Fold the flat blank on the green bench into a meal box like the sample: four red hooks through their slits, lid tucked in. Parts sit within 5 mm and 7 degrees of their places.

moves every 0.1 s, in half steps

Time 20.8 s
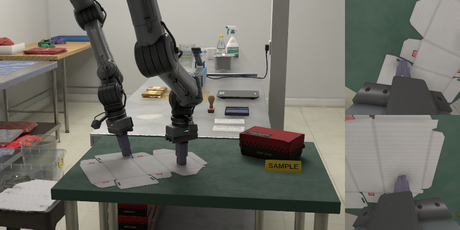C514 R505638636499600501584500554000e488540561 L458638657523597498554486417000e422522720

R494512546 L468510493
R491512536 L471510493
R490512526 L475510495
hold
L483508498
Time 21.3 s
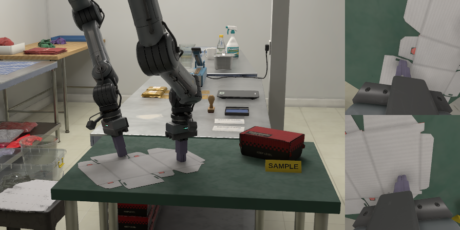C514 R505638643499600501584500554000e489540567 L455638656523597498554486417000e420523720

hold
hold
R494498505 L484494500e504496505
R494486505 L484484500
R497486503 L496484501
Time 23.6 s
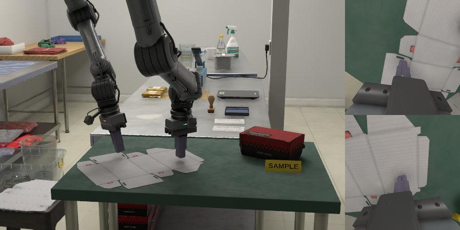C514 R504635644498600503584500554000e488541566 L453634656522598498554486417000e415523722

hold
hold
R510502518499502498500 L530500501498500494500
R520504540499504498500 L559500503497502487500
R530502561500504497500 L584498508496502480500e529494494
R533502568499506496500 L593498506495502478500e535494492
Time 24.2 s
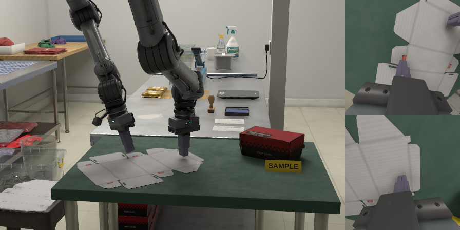C514 R508636652499600503585499552000e490540574 L464634656531595496551480417000e419522721

R535504570499506496500 L598498505495500478500e534498487
R533504568500504497500 L595498504495500478500e530500486
R528504555499504498500 L581498503495502481500e524500485
R520504540499504498500 L562500503496502485500e518500487
R511510522 L533508502498500491500e511504488
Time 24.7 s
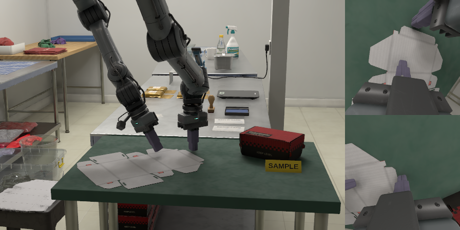C514 R516637667502600501587498548000e495534595 L486633657546588491546468417000e426522717

R502516506 L507518499
R499514498 L497520500
L499516498
L500510500
hold
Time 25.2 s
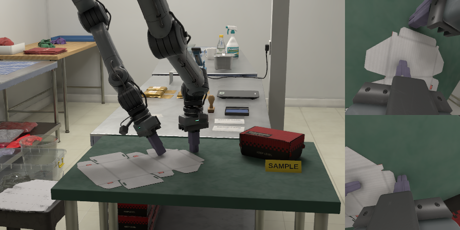C514 R517639669502600501588498548000e495533598 L489637657548587490545466418000e427524714

hold
R493502498 L498508501
R489502496 L498510501
R485502494
R486502493
R488502492 L501510502
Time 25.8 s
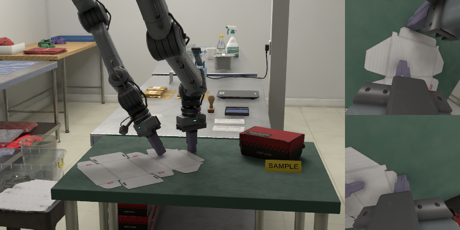C514 R515639668502600501588497548000e494535596 L489637657548587490545466418000e427524714

R489502493
R492500494
R492498494
R492494494
R492492494498498501500
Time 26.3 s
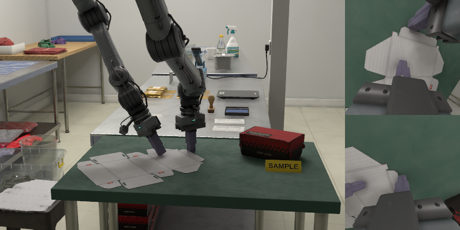C514 R514638668503600502588497548000e494535594 L489637657548587490545466418000e427524714

R489488493
R485484492
R480482488 L500510500
R474486485498500504500
R474500485490500516500 L498508501
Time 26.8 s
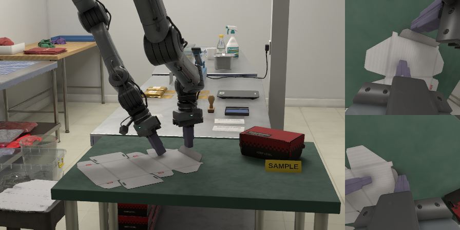C514 R512634667503600502588496548000e492537589 L489637657548587490545466418000e427524714

R477512485485500528500
R480512488486500524500
R481508490493498514500
R481508490497498505500
R484512490
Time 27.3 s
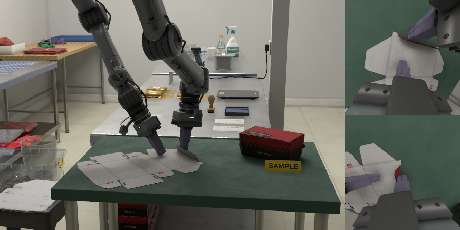C514 R507635664487599493586515548000e491535597 L489637657548587490545466418000e427524714

R488514492498500501500
R492514494
hold
R497500497
R501476494
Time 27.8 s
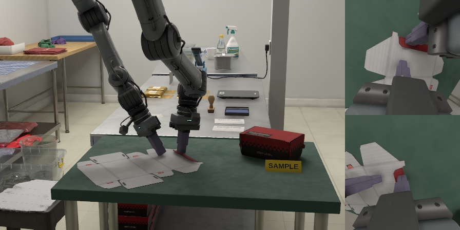C514 R505637663487599492586515548000e491535597 L489637657548587490545466418000e427524714

R504458486500502500500
R514466460500508497500
R520484434501514494500
R523494418502516493500
R523496416502518493500
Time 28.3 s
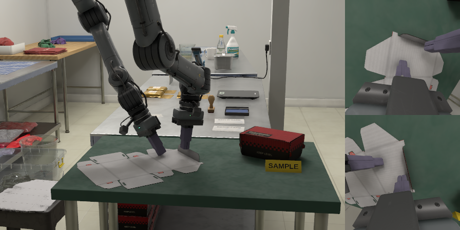C514 R509630650489599494591512541000e486540580 L489637657548587490545466418000e427524714

R522498414501518492500
R519502414501518492500
R514506413501518492500
R511510413501518492500
R509514414502518493500
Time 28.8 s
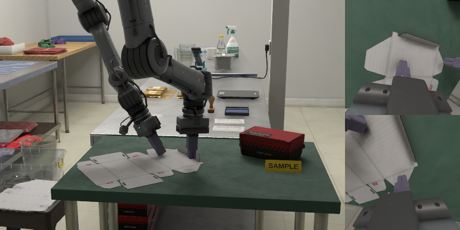C514 R513631626497600496597504524000e481541556 L489637657548587490545466418000e427524714

R512518420502518493500
R513522437502514493500
R511526457501510494500
R508526478500506497500
R504522492
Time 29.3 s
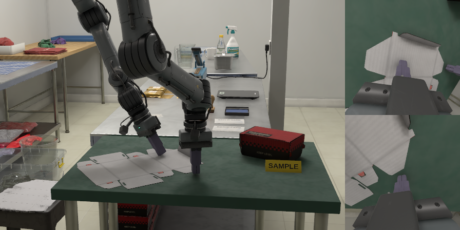C514 R515637611501600498599499513000e481538544 L489637657548587490545466418000e427524714

R500512500
R500504500
hold
hold
R495502507
R492502515 L498510501
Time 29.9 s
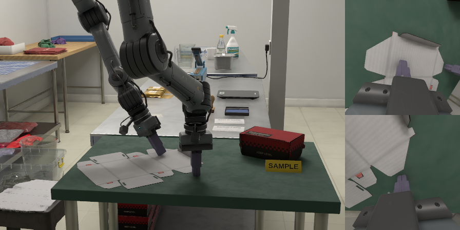C514 R515639611501600498599499512000e481538544 L489637657548587490545466418000e427524714

R488502517500500500500 L500510500
R492500515
R495492507 L500510497
R498482504
R496472508 L500510500
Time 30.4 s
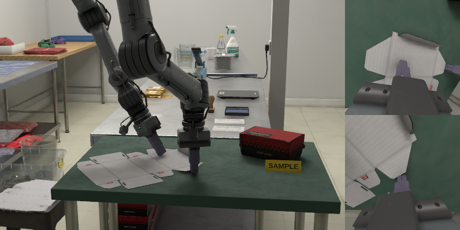C514 R514636613501600497599499512000e481539545 L489637657548587491545466417000e427524714

R493466514
R486462524
R480464535503498500500
R477482545511488504500 L498508501
R477502548519476507500
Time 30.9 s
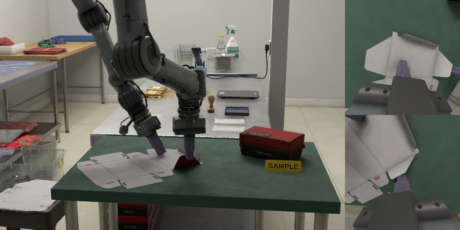C514 R510629622500600502598500519000e477539547 L489637657548587490545466418000e427524714

R480510542520470509500
R482510538522470508500
R484516537523470509500
R484524531522470508500
R479532522515480506500
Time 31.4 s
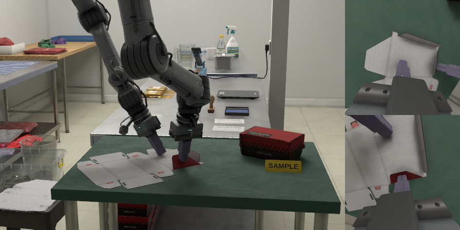C514 R506633631490598520590500544000e481540549 L489637657548587490545466418000e427524714

R478536511508488504500
R484524503
hold
hold
R494502502
R486486517
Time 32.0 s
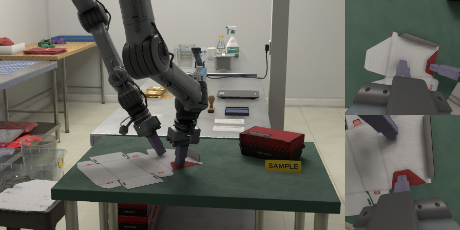C514 R503637633488597523587500548000e482540551 L489637657548587490545466418000e427524714

R474470537
R476462543
R481468539 L498504501
R489498530508500504500 L498494501
R492526525514500507500 L495482504500500503500
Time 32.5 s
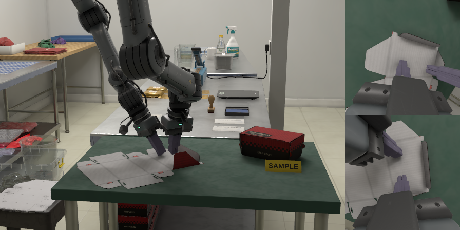C514 R498630642487596524587500548000e480541555 L489637657548587490545466418000e426524715

R498532510 L485482520503502516500e505478525
R502526499 L473492543507504528500e509474526
R503522497 L471500556510504534500e509480521
R500518497 L468504555509504536500e513486510
R500510500 L472508557509504536500e523488499
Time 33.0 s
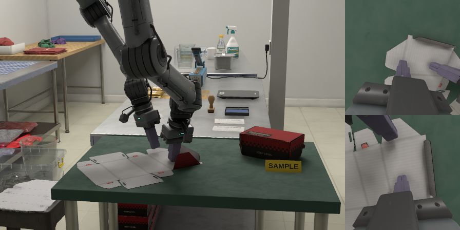C514 R497637644485595528587500548000e481541557 L482634668526597495549483414000e428518720

L476510559509504536500
L481510555510504534500
L482512547509502529500
L487516529504500517500
L495518509
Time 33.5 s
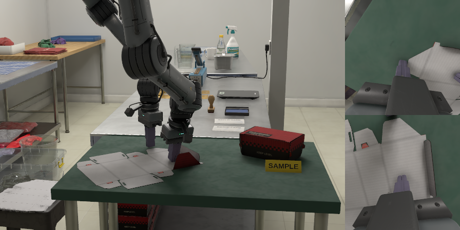C514 R497637644485595528587500549000e481541557 L477638681500600502549502413000e435518717

L498512501501502502500
hold
hold
R500510500 L502502493500498500500
R500512500 L504502486500496500500
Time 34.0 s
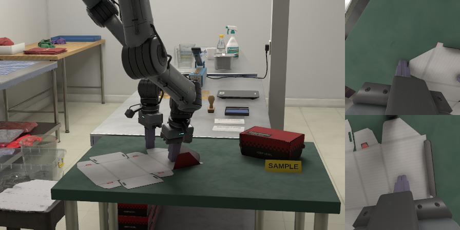C514 R497637644485595528587500549000e481541557 L477639681498600502548503412000e435518715

L506502485
R498512501 L505500488
L505492491
L503482495
L505470491
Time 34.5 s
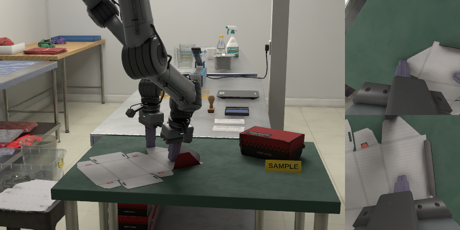C514 R497637644485595528587500549000e481541557 L478637679498600503549503413000e436518715

R500512500 L508464485e507484515
L515462474
L522466464496500498500
R500510500 L525482455484500490500
L528502453472500482500
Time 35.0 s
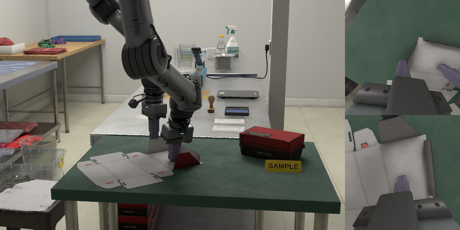C514 R497637644485595528587500549000e481541557 L482629671501600498549498413000e437516717

L521510462468500480500
L522510466469500482500
L520516468481500490500
L517522470493500495500e512512474
L514530476e520512468
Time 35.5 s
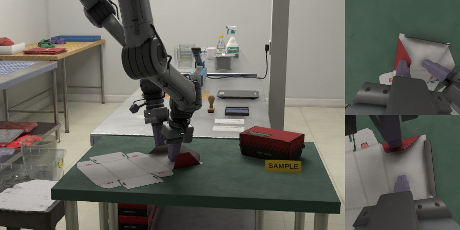C514 R497637644485595528587500549000e481541557 L487633661513597477547474416000e433519716

L508534485
L505522493
hold
hold
L496502498
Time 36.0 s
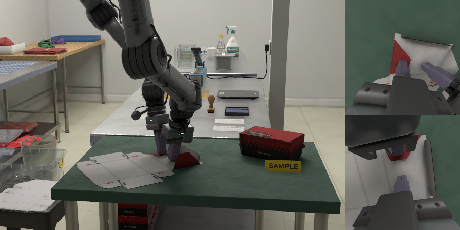C514 R497637644485595528587500549000e481541557 L489637659513597477547474416000e435521712

L479496487496500498500
L457490471492500496500
L442490462491500495500
L444490464491500495500
L453494472493500495500e467502517
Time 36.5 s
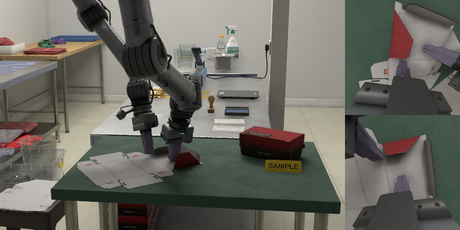C514 R497637644485595528587500549000e481541557 L476635651516594471546466418000e426523717

R500508500 L465500480495500497500
R500496500 L484508490
R496484495500502500500 L495516497
R477482472493510498500e468498467 L500518497
R457488445486520496500 L499518498
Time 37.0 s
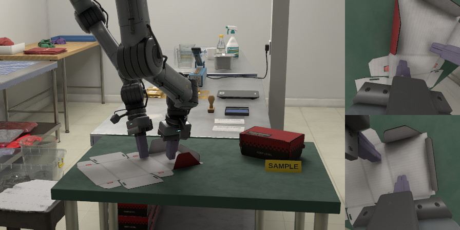C514 R494634640487596525590501544000e478541554 L474638649518593469546464419000e423524716

R449496426482526494500 L496512501
R463496419479528494500
R487498412479528494500
R508500410479528494500
R525506409479528494500
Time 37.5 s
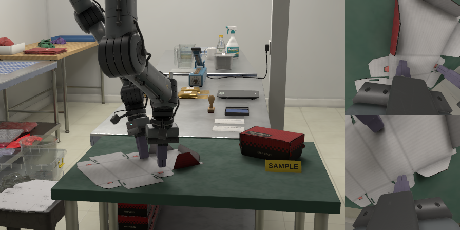C514 R490634616497600509598501518000e469537538 L474638649518593469546464419000e423524716

R531510415482526494500
R529512429485522494500
R525514448489516496500
R514518473493508498500
R504520492
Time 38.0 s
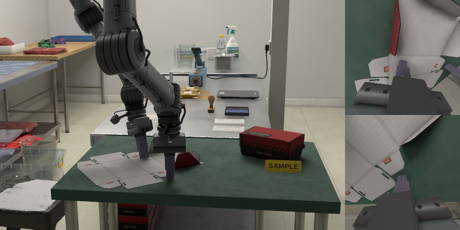C514 R496638602501600498600499503000e469534532 L474638649518593469546464419000e423524716

R500514500
hold
hold
R492502506500502500500 L494510499
R486502512500504500500
R486502514 L496510498
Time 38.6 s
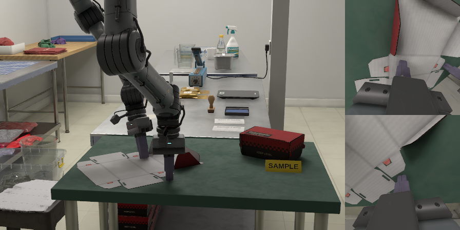C514 R495639603501600498600499501000e469535533 L474638649518593469546464419000e423524716

R491500510
R497494505
R498484504
R496474508
R493468514
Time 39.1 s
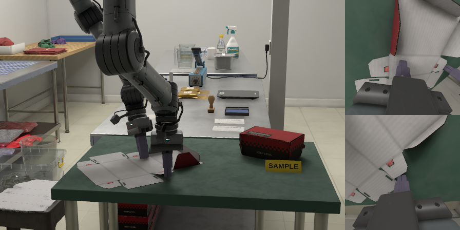C514 R494636605501600497600499501000e468535533 L474638649518593469546464419000e423524716

R489466525
R484470534503498500500
R483488542510486502500 L496510501
R483508545519476505500 L494508499
R489514537524470506500
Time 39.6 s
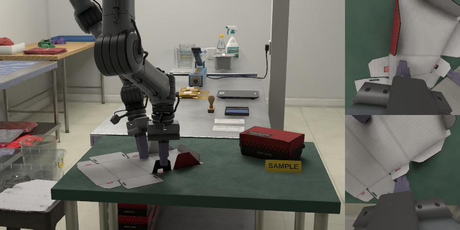C514 R491631614500600504599500511000e468535534 L474638649518593469546464419000e423524716

R488512533524468506500
R489516530522470505500
R490520526521472506500
R494514515514482504500
R495504507
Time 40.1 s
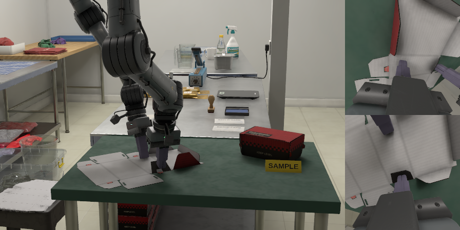C514 R488635621491597522593500536000e472536536 L474638649518593469546464419000e423524716

R480492519
R464480538
R456476544
R462482539 L496506501
R479496528504492502500 L496494501
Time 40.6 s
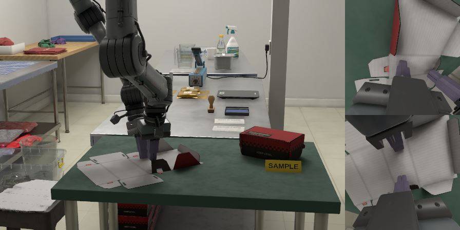C514 R480631630491597522593500536000e469537540 L474638649518593469546464419000e423524716

R495510519509484505500 L493484504501500502500
R503516513511482507500 L484482518509496505500
R504516515509484505500 L471488537519494513500e501488517
R502520506507490502500 L463494543523494515500e505488512
R506522498 L463498546524494516500e502494506
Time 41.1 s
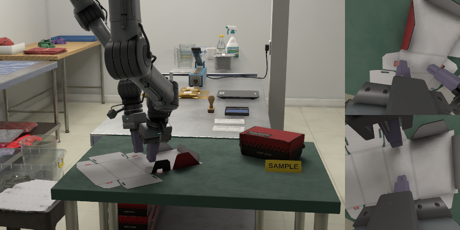C514 R480635634484595529588500548000e472539543 L468634656512597481551477417000e422522720

R502522493 L460504546524494516500e502500499
R500518497 L462510545523494515500e503504495
R500510500 L467512538521494513500e504504492
L474512532516496510500
L486514517508498506500
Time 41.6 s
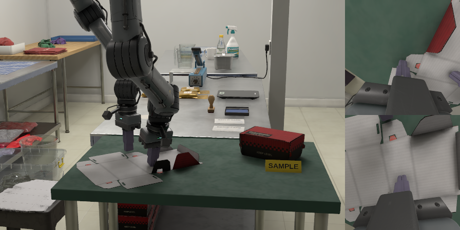C514 R481637633484595529587500549000e473539544 L458637667500600501557501418000e423522719

L495518507
L500512500
hold
hold
R498510501 L503502495502498499500
R498512501 L504502489
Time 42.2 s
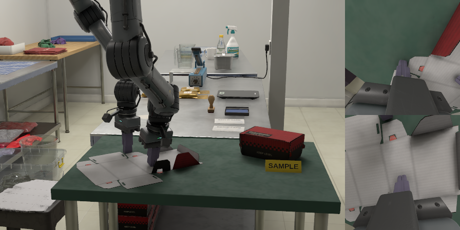C514 R481637633484595528587500549000e473539544 L458639668498600502557503418000e423523717

L507502486
L505500488
R498512504 L505494493
L503484495
L506472492
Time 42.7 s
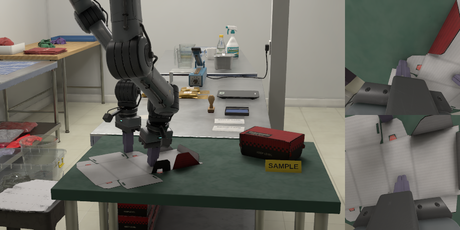C514 R481637633485595528587500549000e473539544 L459637666498600503557503418000e423524717

R498512501 L510466487e508492506
L516464476
L523468468496500498500
R498510501 L528490461484500490500
L526510463473500481500
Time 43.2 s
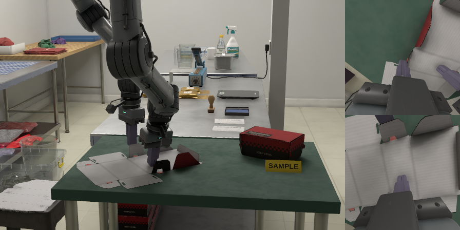C514 R481637633485595528587500549000e473539544 L463630661500600500557500418000e425523717

L518514472469500479500
L519512473472500479500e474494519
L519514476483500486500
L512516477
L483506464496502498500
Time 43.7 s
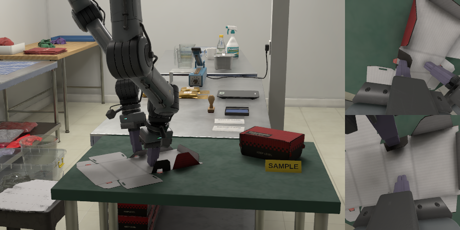C514 R481637633484595528587500549000e473539544 L468634652515597479555475421000e421523719

L452492452495504497500
L431490448495506497500e471506503
L426494445495506497500e474508500
L425500448495506497500e469512497
R498506501 L421506452495506497500e466514494
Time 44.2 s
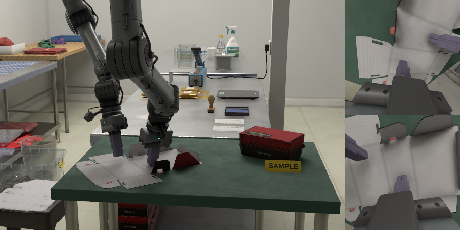C514 R481637633484595528587500549000e473539544 L451633638516595473551469420000e413526718

R498496501 L420506454495506497500e468512490
R495484497500502500500 L422508456495506497500e471512487
R477482472493506498500 L435506463497504497500e477510488
R454490445488510495500 L452506470497504497500
R439494433486512493500 L473512483
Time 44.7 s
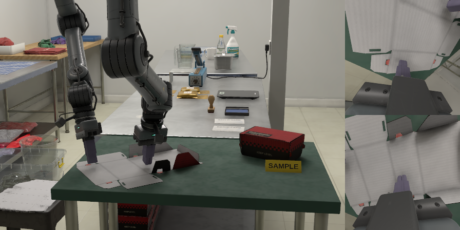C514 R475634628487596524589500545000e469537538 L432634627518593469546464419000e406529715

R438494429486512493500 L491520495
R447496424485512494500 L503520500
R454498416485512494500 L503518500
R458500412484514493500 L500510500
R466504409484514493500e491474458
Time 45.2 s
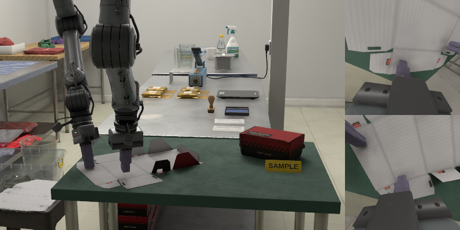C514 R461633606495599511594501533000e466529524 L431638627518593468545464419000e405530713

R483508410484512493500
R497512409484512493500
R511512426488510495500
R516514445491508495500
R514518470
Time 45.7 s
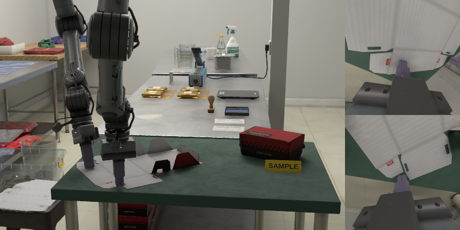C514 R459636586501600500597499524000e466524516 L431638627518593469545464419000e405530713

R504518492497502500500
R500512500
R500504500500500500500
hold
hold
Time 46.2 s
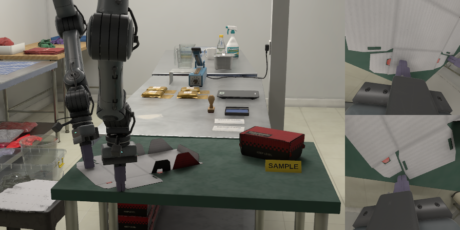C514 R460639584502600498597499522000e465525516 L431638627518593469545464419000e405530713

R494502505 L500510500
R491502510 L500512500
R489502515 L502512499
R492500512
R494494508
